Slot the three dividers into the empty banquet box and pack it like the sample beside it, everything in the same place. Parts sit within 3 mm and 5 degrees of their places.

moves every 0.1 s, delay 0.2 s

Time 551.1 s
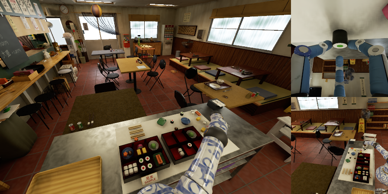C533 R655687403557581512522471593035t500476647i523514647m479512647e576610331

Rm503498498
Rt500504499i495496499m504498499
hold
hold
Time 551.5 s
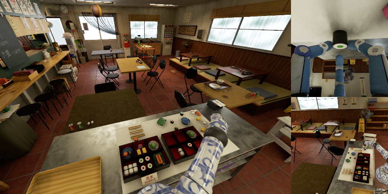C533 R655687403557581512522471593031t500476646i522514646m483510645e576610331

Rt500504499
hold
hold
hold
R500499499
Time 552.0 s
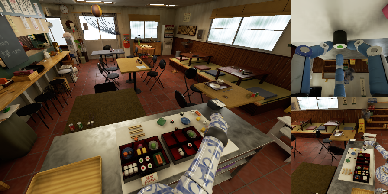C533 R655687403557581512522471593028t500477646i521514647m484509645e576610331

hold
hold
hold
R500491500
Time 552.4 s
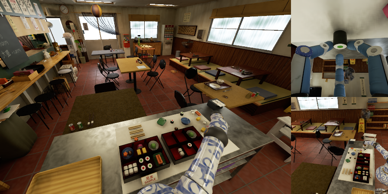C533 R655687402557581512522471593028t500478646i521513647m484509645e576610331

R499481499
R491470495500502500500e499469493
R481465490500505501500
R467472482500508502500
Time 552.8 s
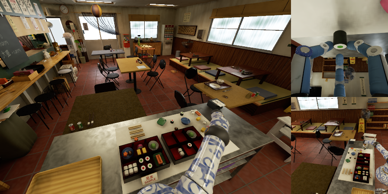C533 R654680402558581512523470593028t500478646i521513647m484509645e576603329

R456483475499511502500
R450492471499512502500
R448497471499513502500e474462495
R448498471499513501500e475469495
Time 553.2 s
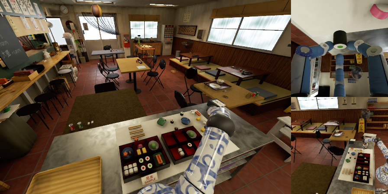C533 R640672394557582505534471590028t500478646i521513647m484509645e570586327

R449498471499513501500
R449499471499514501500
R448499471499514501500
R448499471499514500500
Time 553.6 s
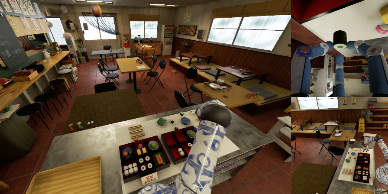C533 R615670379557582493551471581028t500478646i521513647m484509645e556568324

R449499471499513500500t500502499i497496498
R451499472499513500500e479486496
R454500475499512499500e482490497
R464505481499509499500
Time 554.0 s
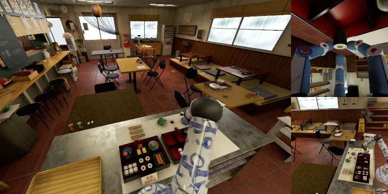C533 R594670367555582483565471570028t500477646i520513646m484509645e545560322

R476508487499506500500
R489506493499504500500
R497503498
hold
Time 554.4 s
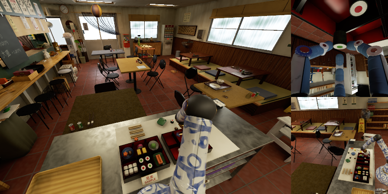C533 R583672360555581477571470564028t500477646i520513646m484509645e540559322

hold
R499506500500501501500t500503499i499496499
R498513500501502501500
R498518501501503501500
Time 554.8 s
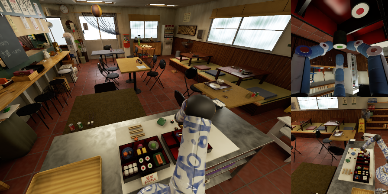C533 R583673361554581476572471563028t500477646i521513646m484509645e541560323

R499519500501504501500
R499517500
R499513500501502500500
R499509500501502500500
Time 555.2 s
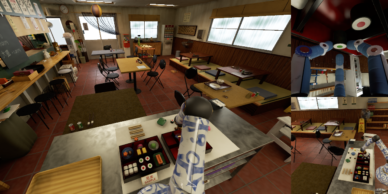C533 R582681361552582475575471559028t500477646i521512646m484509645e541565327

R499506501
hold
R500501500t500502499i498498499
Rt500501500i499499500
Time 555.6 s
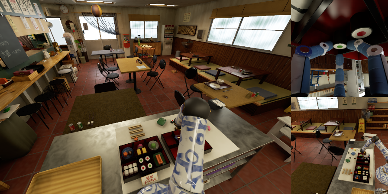C533 R582684361551582474576470558028t500477646i521512646m484509645e542566329

Rt500499500i501500500
Rt500498500i501501500m499501500
Rt500498500i502501500m498501500
Rt500498500i502501500m497502500
Rt500497500i503501500m496502500
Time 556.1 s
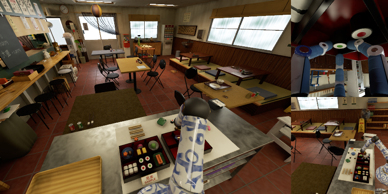C533 R582684361551582475576470558030t500476647i523513646m484510645e542567329

Rt500497500m495503501
Ri501500500m494503501
hold
hold
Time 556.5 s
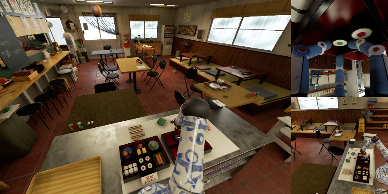C533 R582684361551582475576470558038t500472647i525514646m480512645e542567329

Rm498501501
hold
Ri500501500
hold
R500498500
R499492500502500501500
R498485500504499502500t500503500i498499500m503498500
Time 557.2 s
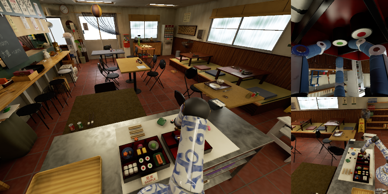C533 R582684361551582475576470558042t500472647i525515646m475514647e542567329

R498481501505499502500t500505500i496498500m505497500
R499482501505499502500t500505500
R500489501t500504500i496498500m504498500e503490489
R500496500t500502499i499499499m502499499
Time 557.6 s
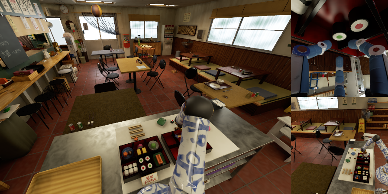C533 R581679361550584479576469557038t500474647i524514646m477513647e541562325

Rt500504499i496497499m505497498
Rt500501500i500499500m501499500
R500501500t500499501i499500501m499501501
R500507500498499500500
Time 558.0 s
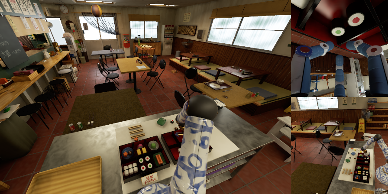C533 R581676361549585481576468557027t500479646i520511646m482510646e542559322

R500513500495499499500
R500515501495499498500t500499500m499500500
R500514501496499499500
R500511500
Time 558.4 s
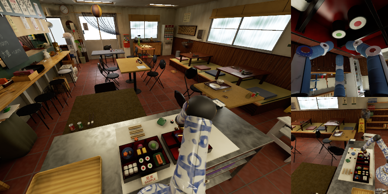C533 R581679361550584479575470559029t500478647i520512647m481511647e542562325

R501507500
R500503500500500499500
hold
R500500500500500500500i500499500
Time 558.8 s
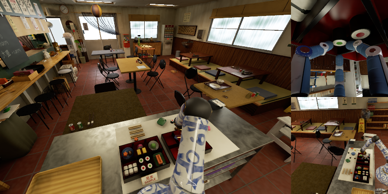C533 R581684361551583476575472560030t500477647i520512647m480511647e542566328

hold
hold
R501500499
R503500498
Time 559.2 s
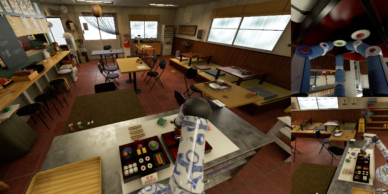C533 R581684362551583476575471560030t500477647i520512647m480511647e542566329

hold
Rt500498500i502500500m498501500
R500495500
R500489500t500498500
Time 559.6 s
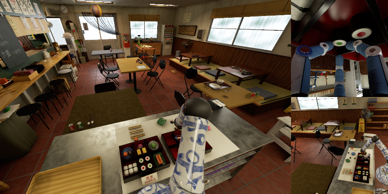C533 R582684361551583476575471560030t500477647i520512647m480511647e542566329

R500483500
R500481500
R500487500
hold
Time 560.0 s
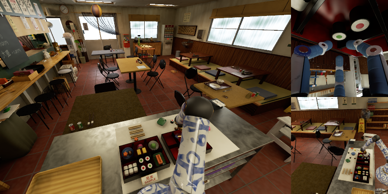C533 R582679361551583476574471560034t500475647i521512647m479512647e542563326

hold
hold
R496499513502496506500t500498500i502502500m498501500
R492498527504492514500t500494500i506504500m494503500
R488497540506487520500e526502491
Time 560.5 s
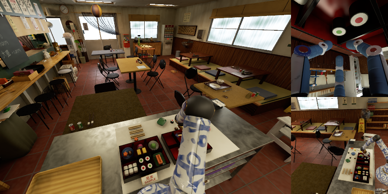C533 R582677362550583477574472561034t500475647i522512647m478512647e542562324

R486497550509483524500e534508491
R485497555511481526500e538514493
R484498557513480526500e540521495
R483498558516480526500e542529497
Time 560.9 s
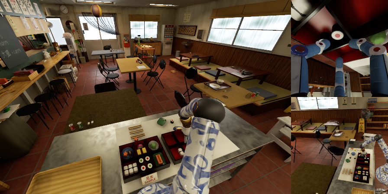C533 R575676380526596493567487573046t500469647i527515647m473515647e555565321

R484499558518480525500e542537499
R484499558520480523500e541545502
R483500557522480521500
R484501556523481520500
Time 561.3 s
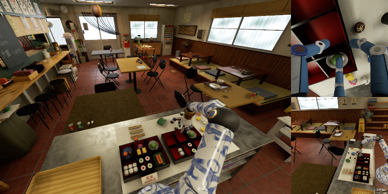C533 R567675406488598517547490588047t500469647i528516647m473515647e571580322

R485503552522484518500
R490511538517489513500
R494517522511494508500
R497513509506498504500
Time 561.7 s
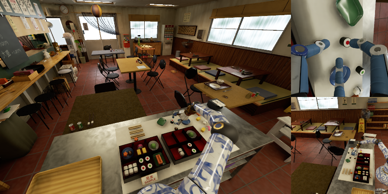C533 R560675426459584535530476592047t500469647i528516647m473515647e578599326

R498505503
R499501500501500500500
hold
R500501501
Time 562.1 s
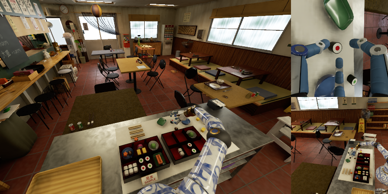C533 R558680432451577541527468591047t500469647i528516647m473515647e578609329

R498503508500499500500
R495506515
R494511516501499500500
R496514511501499500500
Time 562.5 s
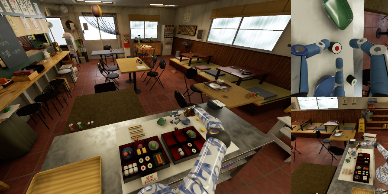C533 R558680434451577541526468591047t500469647i528516647m473515647e577611330

R499513505
R500510502
R500505500
hold
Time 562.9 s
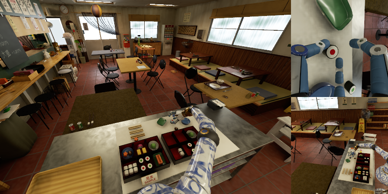C533 R556686438450576541525468591047t500469647i528516647m473515647e572618335

R500500500
Rt500503500i497498500m503499500
Rt500505500i495497500m505498500
Rt500505500
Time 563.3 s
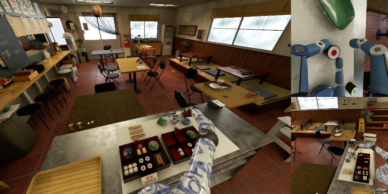C533 R556687439450576541525467591046t500470647i527515647m473515647e571619336

Rt500505500i495497500m505497500
Rt500502499i497499499m502499499
Rt500503499i495498498m505497498
hold
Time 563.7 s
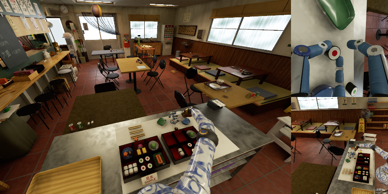C533 R556687439450576541525467591036t500474647i522512647m477514647e571619336

Rt500504499i497498499m505496499
Rm503496499
hold
hold
